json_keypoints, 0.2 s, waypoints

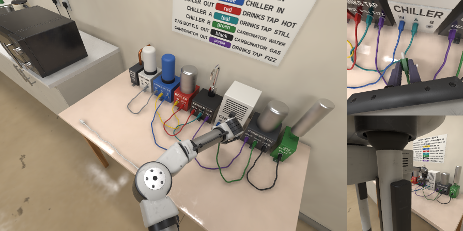R 865 239 123, 39 17 -90, 41 -91 1, 18. Base. Camera 336 184 829, 55 35 -76, 57 -82 3
{"arm": {"points": [817.3, 218.4, 231.2, 856.9, 256.1, 122.7, 872.4, 221.9, 123.0]}, "base": [0.0, 0.0, 0.000]}

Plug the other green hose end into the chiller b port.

{"arm": {"points": [877.1, 197.1, 181.0, 928.7, 208.5, 72.8, 929.5, 188.5, 72.9]}, "base": [0.1, 0.2, 0.000]}
